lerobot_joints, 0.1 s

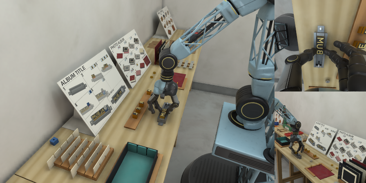R joints -4 1 16 133 0 46 14, 446 140 48, -1 0 -100, 99 11 -1, 19, tips 0 -24 176, 30 51 178, 0 19 178, -30 51 178. Torso joints 300. Base. Camera 209 931 681, 38 -75 -54, -90 -44 0
{"j1.pos": -4.0, "j2.pos": 1.5, "j3.pos": 15.9, "j4.pos": 133.2, "j5.pos": -0.1, "j6.pos": 45.9, "j7.pos": 13.6, "grip.pos": 13, "thumb_x.pos": 0.0, "thumb_y.pos": -23.6, "thumb_z.pos": 175.7, "index_x.pos": 30.3, "index_y.pos": 50.7, "index_z.pos": 178.0, "middle_x.pos": 0.0, "middle_y.pos": 19.0, "middle_z.pos": 178.3, "ring_x.pos": -30.3, "ring_y.pos": 50.7, "ring_z.pos": 178.0, "t1.pos": 299.9, "forward.pos": 0.0, "left.pos": 0.0, "turn_left.pos": 0.0}

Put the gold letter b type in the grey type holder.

{"j1.pos": -4.0, "j2.pos": 1.4, "j3.pos": 15.9, "j4.pos": 133.2, "j5.pos": -0.1, "j6.pos": 46.1, "j7.pos": 13.6, "grip.pos": 21, "thumb_x.pos": 0.0, "thumb_y.pos": -34.5, "thumb_z.pos": 173.7, "index_x.pos": 30.3, "index_y.pos": 50.9, "index_z.pos": 177.8, "middle_x.pos": 0.0, "middle_y.pos": 26.0, "middle_z.pos": 176.3, "ring_x.pos": -30.3, "ring_y.pos": 50.9, "ring_z.pos": 177.8, "t1.pos": 300.0, "forward.pos": -0.1, "left.pos": 0.0, "turn_left.pos": 0.0}
